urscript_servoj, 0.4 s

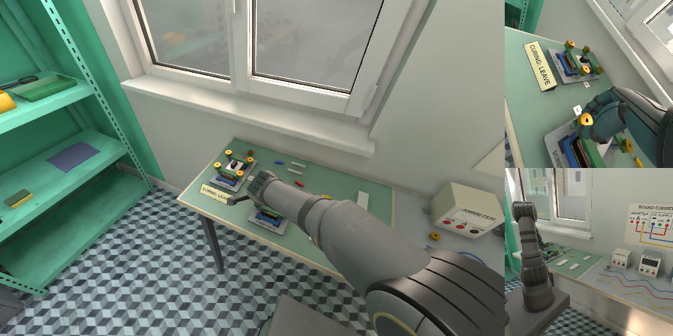R joints -58 11 -5 112 -34 29 56, 359 350 60, -2 1 -100, 91 41 -2, 18, tips 12 23 104, 18 54 106, 3 55 105. Torso joints 441. Base. Head 26 45. Camera 12 195 593, 63 31 -71, 44 -90 0
servoj([-1.0190, 0.1875, -0.0823, 1.9602, -0.5853, 0.4993, 0.9700])
rq_move(197)
set_thumb([0.012, 0.023, 0.104])
set_index([0.018, 0.054, 0.106])
set_middle([0.003, 0.055, 0.105])
set_torso([0.441])
set_base([0.000, 0.000, 0.0000])
set_head([0.4587, 0.7940])

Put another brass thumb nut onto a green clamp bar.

servoj([-1.2394, 0.4952, -0.1985, 1.5405, -0.5868, 1.2239, 1.8770])
rq_move(244)
set_thumb([0.014, 0.037, 0.100])
set_index([0.017, 0.045, 0.103])
set_middle([0.004, 0.049, 0.104])
set_base([0.000, 0.000, 0.0001])
set_head([0.4568, 0.7938])
